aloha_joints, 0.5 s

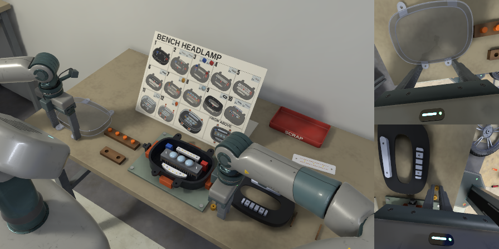R joints 108 43 -102 132 -80 82 -9, 445 -178 17, 0 0 -100, -99 -10 0, 14. L joints 127 87 -119 137 98 -94 55, 365 430 15, 0 -1 -100, 10 -99 1, 98. Torso joints 559. Camera -15 -396 840, 57 44 -70, 63 -78 2
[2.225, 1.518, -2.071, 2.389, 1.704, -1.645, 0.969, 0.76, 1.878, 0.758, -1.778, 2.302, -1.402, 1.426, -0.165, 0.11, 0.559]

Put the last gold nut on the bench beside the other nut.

[2.226, 1.520, -2.070, 2.391, 1.703, -1.645, 0.969, 0.68, 1.879, 0.757, -1.778, 2.301, -1.399, 1.427, -0.166, 0.30, 0.559]
